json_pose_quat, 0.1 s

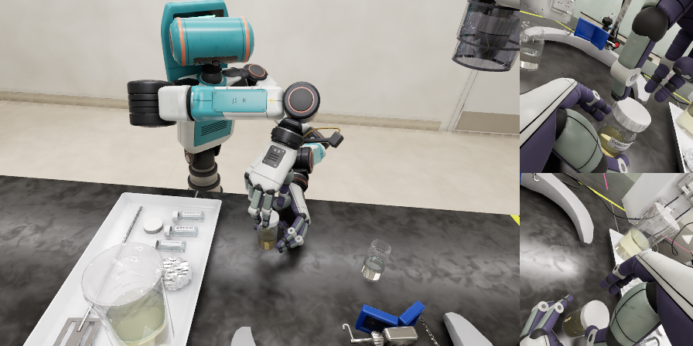R 655 -238 112, -1 0 -100, 25 -97 0, 54, tips 15 13 122, 24 82 123, 6 83 123, -9 31 78, -18 32 70. L 654 -232 35, -1 -91 -42, -100 2 0, 58, tips 15 -11 122, 24 -84 123, 6 -84 123, -9 -31 78, -18 -32 70. Camera 996 -593 557, -59 55 -58, 66 75 4
{"right": {"position": [0.655, -0.238, 0.112], "rotation": [0.002, -0.992, -0.125, 0.002], "gripper": 0.054, "thumb": [0.015, 0.013, 0.122], "index": [0.024, 0.082, 0.123], "middle": [0.006, 0.083, 0.123], "ring": [-0.009, 0.031, 0.078], "little": [-0.018, 0.032, 0.070]}, "left": {"position": [0.654, -0.232, 0.035], "rotation": [0.382, 0.591, -0.602, 0.377], "gripper": 0.058, "thumb": [0.015, -0.011, 0.122], "index": [0.024, -0.084, 0.123], "middle": [0.006, -0.084, 0.123], "ring": [-0.009, -0.031, 0.078], "little": [-0.018, -0.032, 0.070]}}

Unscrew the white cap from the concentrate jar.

{"right": {"position": [0.655, -0.240, 0.112], "rotation": [0.002, -1.000, -0.012, 0.002]}, "left": {"gripper": 0.059, "thumb": [0.015, -0.011, 0.121], "ring": [-0.009, -0.031, 0.077]}}
